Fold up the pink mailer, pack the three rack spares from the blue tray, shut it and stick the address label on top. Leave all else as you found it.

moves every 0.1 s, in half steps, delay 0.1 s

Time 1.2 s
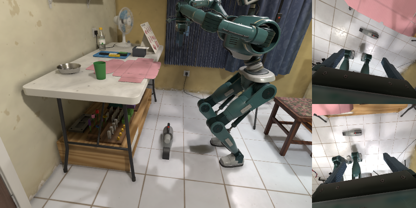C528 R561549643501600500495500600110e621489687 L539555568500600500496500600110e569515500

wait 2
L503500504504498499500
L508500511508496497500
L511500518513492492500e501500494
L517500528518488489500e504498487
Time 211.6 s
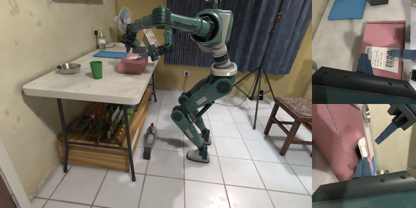C528 R472582588406531512469405504000e530539652 L452575587477576561592537489000e506512491

L498510528
hold
L500500500
R500500500
L500502500
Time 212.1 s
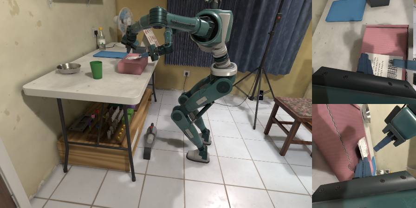C528 R472582588406531512469405504000e530539652 L451577592477576561592537489000e502513497

L500506500
L500510500
L500518500
L500526500
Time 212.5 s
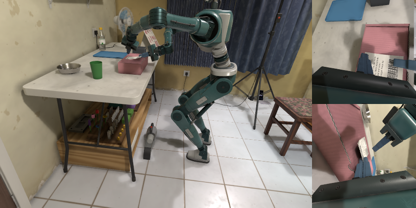C528 R473582588406531512469405504000e530539652 L451579592477576561592537489000e502514497

L500530500
L500526500e496502508
L499522498e496500508
L500512500e499502503
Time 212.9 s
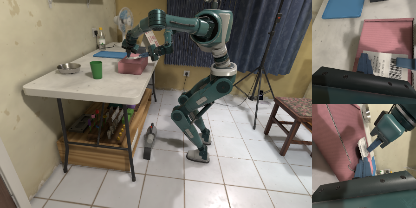C528 R472582588406531512469405504000e530539652 L451584592477576561592537489000e501515498

L506504498
L516494497
L530490496
L536490495
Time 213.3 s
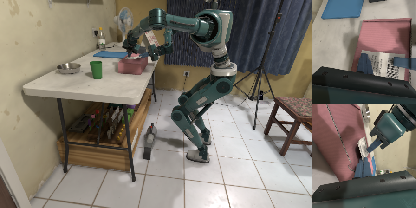C528 R473582588406531512469405504000e530539652 L455583591477576561592537489000e502513497

L530502496
L520512498
L510516499e500518494
L508516498e500520494
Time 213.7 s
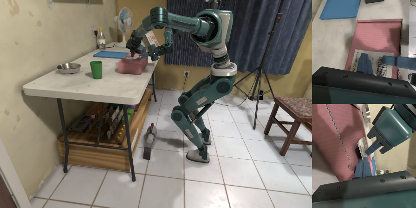C528 R473582588406531512469405504000e530539652 L459583591476575561592538489000e503514495

L504516499e498510501
Le498508501
L504514499
hold
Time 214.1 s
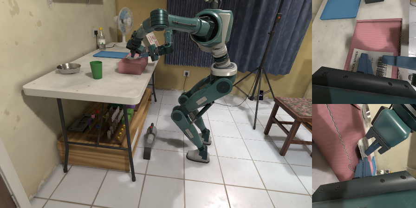C528 R473582588406531512469405504000e530539652 L459584591476575562592539489000e503515494

R499500498501500502512
R499494498
R500490500
R500494500
